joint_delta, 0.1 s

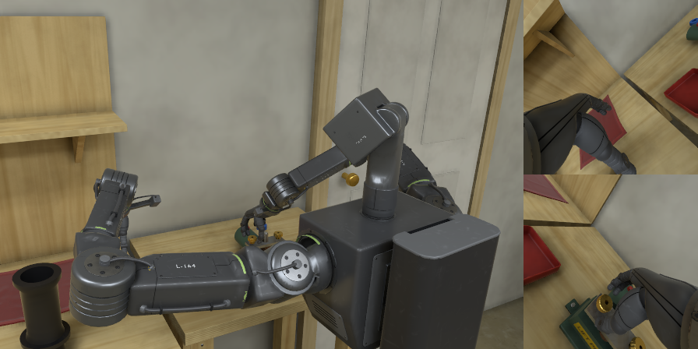R joints 112 23 -120 109 -118 58 -89, 532 -33 102, 0 0 -100, 99 12 0, 47, tips 13 15 105, 20 75 105, 5 75 105, -8 34 56, -18 33 50. L joints 138 82 -126 113 85 -65 26, 489 370 212, 0 0 -100, -100 10 0, 81, tips 13 11 103, 20 -89 104, 5 -90 105, -8 -34 56, -18 -33 50. Torso joints 701. Base. Camera -557 687 777, 78 -53 -35, -55 -83 3

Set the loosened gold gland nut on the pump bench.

R500492502497504518521486t501511498i499491500m500492499r500500498l501500498 L501502500501500499500500t500500500i500500500m500500500r500500500l500500499
